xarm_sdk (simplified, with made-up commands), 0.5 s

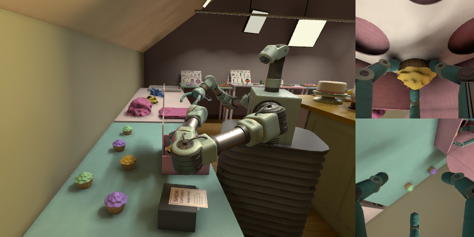R 462 -220 191, 44 63 -64, 25 60 76, 100, tips 0 -58 146, 50 29 147, -50 29 147. L 443 131 47, 45 -21 -87, -4 97 -25, 58, tips 0 36 146, 32 -19 147, -33 -19 146. Base. Camera 204 961 480, 26 -92 -30, -96 -28 4
right.set_servo_cartesian([462.3, -219.8, 190.7, 130.1, 6.1, 150.1])
right.set_gripper_position(597)
right.move_thumb(0.0, -57.6, 146.4)
right.move_index(50.4, 28.9, 146.8)
right.move_middle(-50.4, 28.8, 146.9)
left.set_servo_cartesian([442.6, 131.3, 47.0, -164.1, 25.5, -170.8])
left.set_gripper_position(345)
left.move_thumb(0.0, 36.0, 146.4)
left.move_index(31.5, -18.5, 146.7)
left.move_middle(-32.9, -18.7, 145.9)
base.move(0.0, 0.0, 0.0)

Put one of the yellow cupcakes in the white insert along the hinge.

right.set_servo_cartesian([462.0, -219.8, 190.9, 130.1, 6.2, 150.1])
right.set_gripper_position(601)
right.move_thumb(0.0, -57.8, 146.4)
right.move_index(50.9, 29.0, 146.5)
right.move_middle(-50.7, 29.0, 146.9)
left.set_servo_cartesian([442.6, 131.7, 72.2, -164.1, 25.5, -170.8])
left.set_gripper_position(414)
left.move_thumb(0.0, 43.4, 146.3)
left.move_index(35.8, -20.9, 146.6)
left.move_middle(-36.0, -20.7, 146.9)
base.move(0.0, -0.2, 0.0)
